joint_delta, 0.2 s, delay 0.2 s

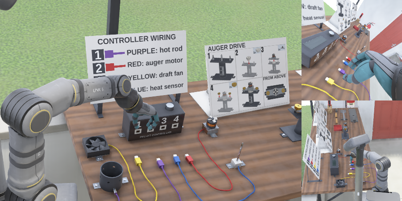R joints -47 -6 -4 115 -26 39 56, 385 264 174, -2 14 -99, 99 11 -1, 27, tips 13 20 104, 18 59 105, 3 60 105. Torso joints 524. Base. Camera 166 -710 976, 19 80 -57, 98 -15 11

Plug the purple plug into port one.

R566645456519579279383501t500499500i500500500m500500500
